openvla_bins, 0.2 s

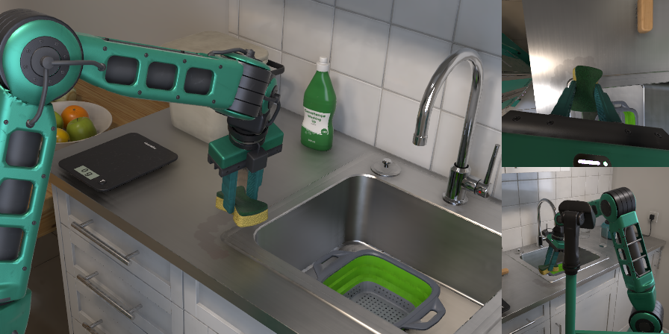R -20 62 1413, -8 69 72, 83 -36 43, 41. Camera 840, 3 -87 -50

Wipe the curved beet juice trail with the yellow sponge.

139 110 157 131 117 121 78
